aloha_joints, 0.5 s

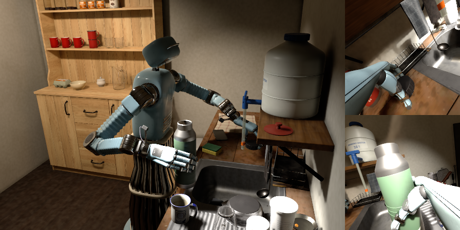R joints -38 27 51 131 98 -50 15, 311 -388 179, 38 71 -59, 91 -39 12, 92, tips 16 32 128, 25 140 128, 6 141 128, -12 138 122, -27 149 107. L joints 50 43 -52 112 24 -71 57, 565 34 73, 0 0 -100, -96 27 0, 72, tips 16 -47 129, 25 -135 128, 6 -135 127, -11 -129 122, -28 -131 106. Torso joints 387. Camera 615 -1447 795, -30 89 -35, 95 30 -3
[0.881, 0.748, -0.903, 1.962, 0.413, -1.236, 0.990, 0.66, 0.016, -0.047, 0.129, 0.025, -0.135, 0.128, 0.006, -0.135, 0.127, -0.011, -0.129, 0.122, -0.028, -0.131, 0.106, -0.659, 0.477, 0.890, 2.285, 1.708, -0.879, 0.258, 0.85, 0.016, 0.032, 0.128, 0.025, 0.140, 0.128, 0.006, 0.141, 0.128, -0.012, 0.138, 0.122, -0.027, 0.149, 0.107, 0.387]

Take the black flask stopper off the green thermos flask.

[0.913, 0.853, -0.785, 2.307, 0.499, -1.625, 1.164, 0.53, 0.016, -0.057, 0.129, 0.024, -0.122, 0.129, 0.006, -0.126, 0.127, -0.011, -0.129, 0.122, -0.028, -0.131, 0.106, -0.479, 0.612, 0.701, 2.264, 1.686, -0.911, 0.284, 0.71, 0.018, 0.047, 0.130, 0.024, 0.125, 0.129, 0.006, 0.130, 0.128, -0.011, 0.135, 0.123, -0.027, 0.150, 0.107, 0.388]
